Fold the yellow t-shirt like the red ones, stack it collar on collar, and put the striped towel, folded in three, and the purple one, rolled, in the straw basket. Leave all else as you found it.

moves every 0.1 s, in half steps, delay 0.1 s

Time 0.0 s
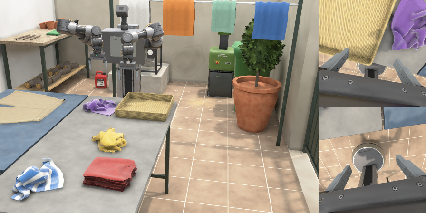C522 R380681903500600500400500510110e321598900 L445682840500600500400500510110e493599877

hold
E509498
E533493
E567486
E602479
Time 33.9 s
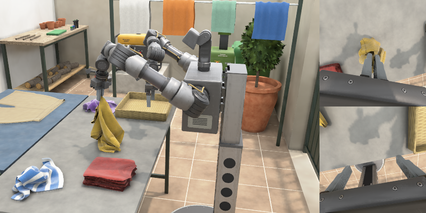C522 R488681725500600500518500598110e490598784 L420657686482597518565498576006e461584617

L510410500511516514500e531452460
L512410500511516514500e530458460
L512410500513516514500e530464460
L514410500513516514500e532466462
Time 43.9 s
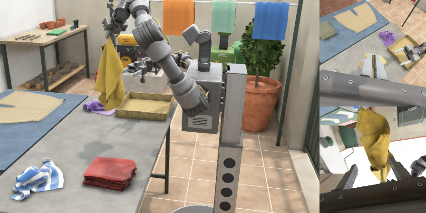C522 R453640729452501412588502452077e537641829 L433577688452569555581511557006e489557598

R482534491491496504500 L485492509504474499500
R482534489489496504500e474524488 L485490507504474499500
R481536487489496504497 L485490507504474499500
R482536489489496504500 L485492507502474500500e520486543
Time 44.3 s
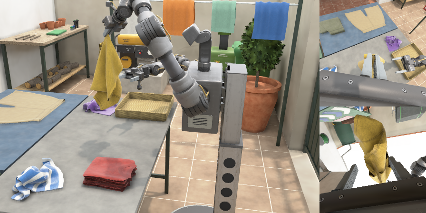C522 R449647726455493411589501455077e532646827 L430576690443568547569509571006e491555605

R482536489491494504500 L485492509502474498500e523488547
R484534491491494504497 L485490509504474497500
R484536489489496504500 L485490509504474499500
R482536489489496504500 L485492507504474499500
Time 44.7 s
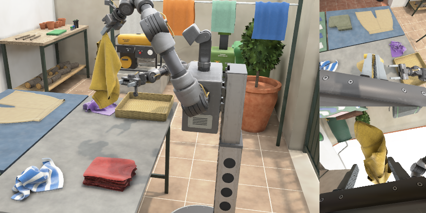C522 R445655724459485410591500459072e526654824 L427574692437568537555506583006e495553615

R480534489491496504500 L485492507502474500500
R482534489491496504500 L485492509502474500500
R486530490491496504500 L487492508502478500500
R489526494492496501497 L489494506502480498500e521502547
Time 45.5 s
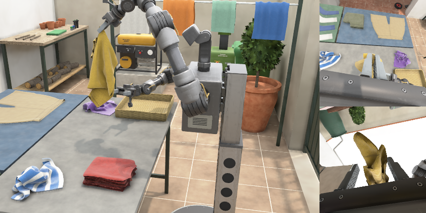C522 R440665721463475410593500462069e520664818 L423572694430568523533503594006e501553632

hold
hold
hold
hold
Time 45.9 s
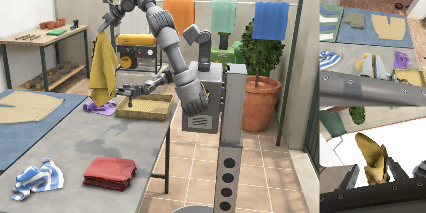C522 R440665721463475410593500462069e520664818 L422572694430568522533503595006e501553632

hold
hold
hold
hold
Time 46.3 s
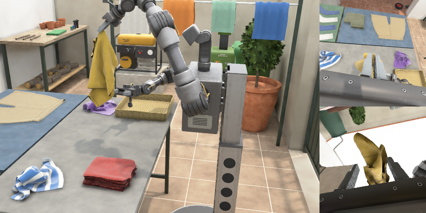C522 R440665721463475410593500462069e520664818 L423572694430568522533503594006e501553632

hold
hold
hold
hold
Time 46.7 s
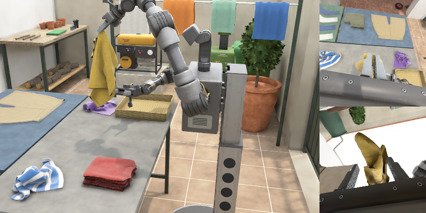C522 R440665721463475410593500462069e520664818 L423572694430568522533503594006e501553632

hold
hold
hold
hold
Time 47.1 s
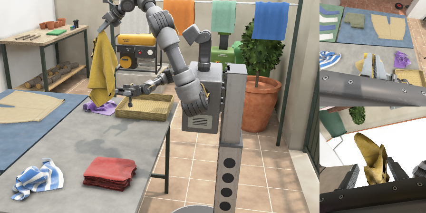C522 R440665721463475410593500462069e520664818 L423572694430568522533503594006e501553632

hold
hold
hold
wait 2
R501496496498498500500
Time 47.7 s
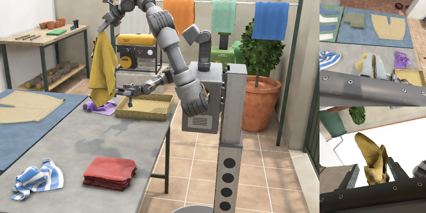C522 R440665721463475410593500462069e520664818 L423572694430568522533503594006e501553632

R501490492496498501496
R501484482496496503500
R501478471494492503494
R500472464491490504500
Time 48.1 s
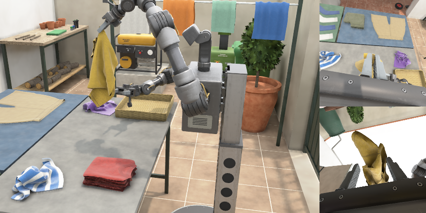C522 R440662718467472410594500465060e517665816 L423572694430568522533503594006e501553632

R499470460491490504496
R496470456491490504500
R494472454492492501500
R492476453494496501500
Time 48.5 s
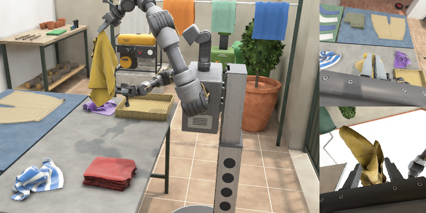C522 R439656709474465410596500472056e510668810 L423572694430568522533503595006e501553632

R490478453e465494476
R488482457e470492479
R487486464
R492492475
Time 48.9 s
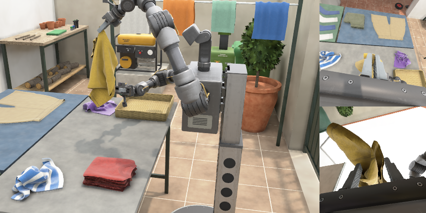C522 R437652700474464410596500472056e504667805 L423572694430568522533503595006e501553632

R495496485
R499498494
hold
R502498500500500500486
R500500498
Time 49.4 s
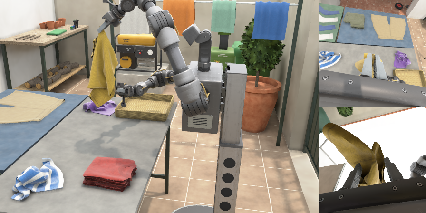C522 R436651698474464410596500472056e502667804 L423572694430568522533503594006e501553632

R500500498
hold
hold
hold
R500500500500500500486
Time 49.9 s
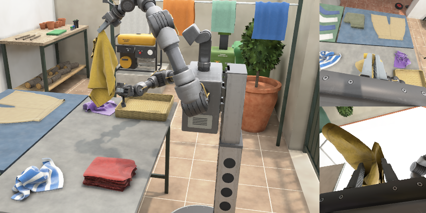C522 R436651698474464410596500472042e502667804 L422572694430568522533503594006e501553632

hold
hold
hold
R502500500500500500486
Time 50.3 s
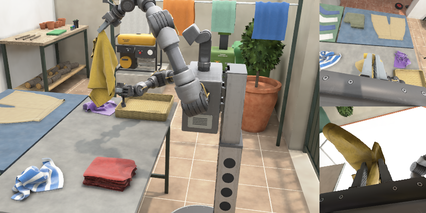C522 R436652698474464410596500472028e502667804 L422572694430568522533503594006e501553632

hold
hold
R500498500
R500498500500500500493
R500500500500500500493
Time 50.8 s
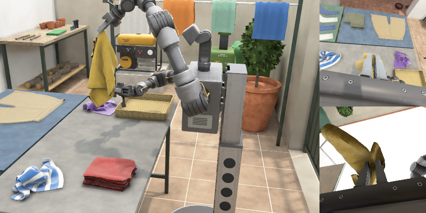C522 R436651698474464410596500472007e502667804 L423572694430568522533503594006e501553632

R500500500500500500495
hold
hold
hold
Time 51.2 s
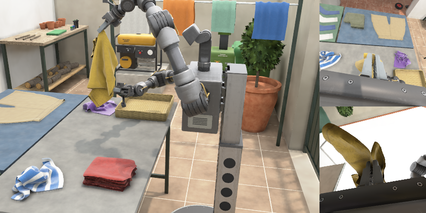C522 R436651698474464410596500472003e502667804 L423572694430568522533503594006e501553632

hold
hold
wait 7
R501496506504500499500 L501500492500502500500
R503492516508500499500 L499500482500506500500
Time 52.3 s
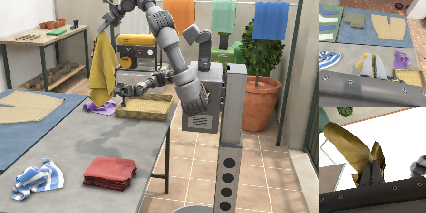C522 R436651698474464410596500472003e503667805 L423572694430568522533503594006e501552631

R505482530514500498500 L496502464502512500500
R507474539517500495500 L493504448502518498500
R509464549523502494500 L492510434502522498500
R509460553527502493500 L492516430502524498500
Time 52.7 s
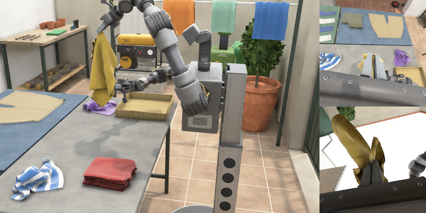C522 R437647705473474407596500472003e508656812 L421573686433569529542502591006e496552615

R509456551529500493500 L492520432502524498500
R508454547527500493500 L493524438501526496500
R507452541527500493500 L494530442501526496500e482526410
R506450533529500491500 L497532448501526496500e483528416
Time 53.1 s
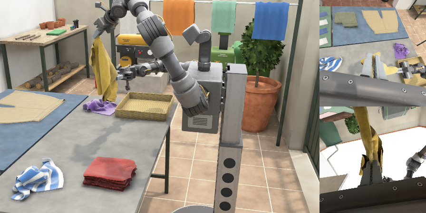C522 R439638716471494404596500471003e515641819 L420577673441569541557500582006e491557594

R505448526529502491500 L500534455502524498500
R505446519527502493500 L500536464502524498500
R502446512527502493500 L501538473500526498500
R499442506530500495500 L503540483500528500500
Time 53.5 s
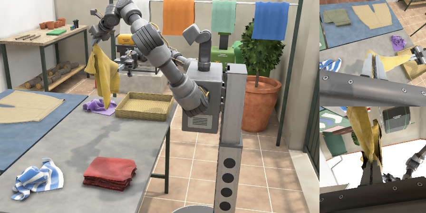C522 R440627721471515406596501470003e517626820 L419585664450570552571498571006e487564580

R500440500530500495500e492412479 L504546487500528502500
R501436496528502497500 L506552487503528504500
R501436492528502497500 L506558487503528506500
R500436488528500497500 L506564489501528506500
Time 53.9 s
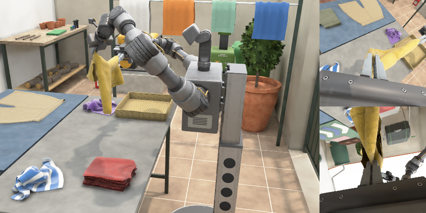C522 R440615721471534411595504470003e515608815 L420595661460568561584500555006e482573569

R498430486530500497500 L506574491501528504500e482550456
R495430485528502497500 L507578493503528504500e484552458
R496426478528502497500 L509582492503528504500
R497424472528500497500 L511586492501528506500
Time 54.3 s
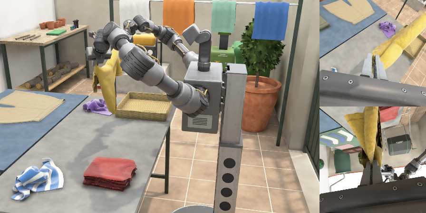C522 R439601718472552419595507471003e512588802 L422610660471566569593502537006e478584561

R497428470526502497500 L509582492501526506500
R497440472522502498500 L507572495501520504500
R497456480516502499500 L506552499500514502500
R498474488510500500500 L506532501500510502500
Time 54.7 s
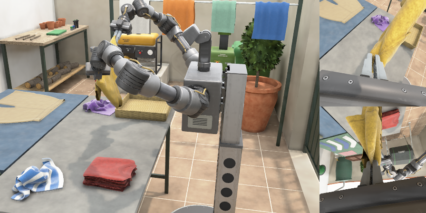C522 R439587712473566430596510472003e513571785 L423626658480565573598505521006e474593556

R500486498 L502516502
L500504502
hold
hold
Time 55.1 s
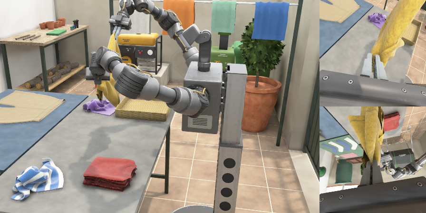C522 R438584711473568432595511472003e513569782 L424629658482565574598506518006e474595556

hold
hold
R500500500
hold
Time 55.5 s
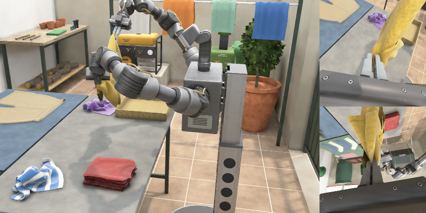C522 R438584711473568432595511472003e513569782 L424629658482565574598506518006e474595556

L500500500500500500540
L500500500500500500540
L502500500500500500540
L502500500500500500536
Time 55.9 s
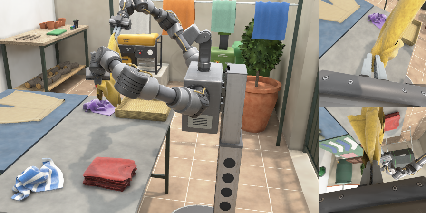C522 R438584711473568432595511472003e513569782 L424629658482565574598506518022e474595556

hold
hold
L500500500
hold
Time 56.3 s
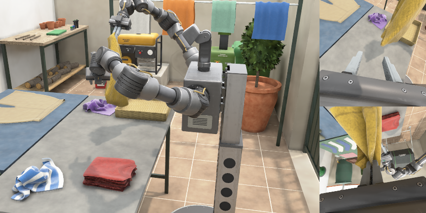C522 R438584711473568432595511472003e513569782 L424629658482565574598506518050e474595555

L500498498500500500494
L501496494
L504494489502500500500
L507496483510502498510e514514473
